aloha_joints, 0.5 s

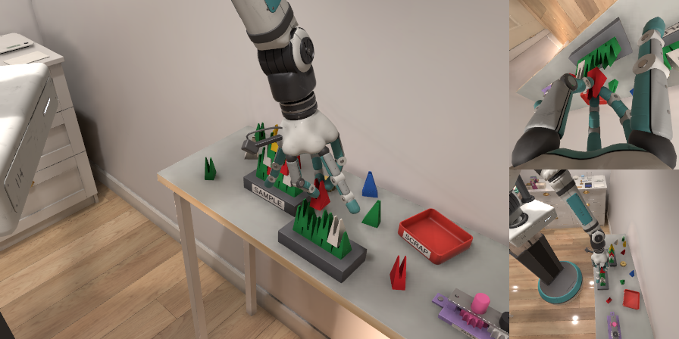R joints -16 41 111 -35 21 14, 589 99 162, 24 -14 -96, 82 57 12, 14, tips 0 -14 147, 98 -32 141, 9 13 147, -9 13 146, -97 -32 142. Torso joints 856. Base. Camera 352 -503 652, 16 80 -58, 98 -20 -2
[-0.278, 0.720, 1.930, -0.614, 0.359, 0.249, 0.09, 0.000, -0.014, 0.147, 0.098, -0.032, 0.141, 0.009, 0.013, 0.147, -0.009, 0.013, 0.146, -0.097, -0.032, 0.142, 0.856, 0.000, 0.000, 0.000]

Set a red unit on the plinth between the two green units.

[-0.266, 0.816, 1.883, -0.603, 0.320, 0.282, 0.00, 0.000, -0.008, 0.143, 0.102, -0.033, 0.138, 0.006, 0.008, 0.144, -0.007, 0.010, 0.144, -0.102, -0.033, 0.138, 0.856, 0.000, 0.000, 0.000]
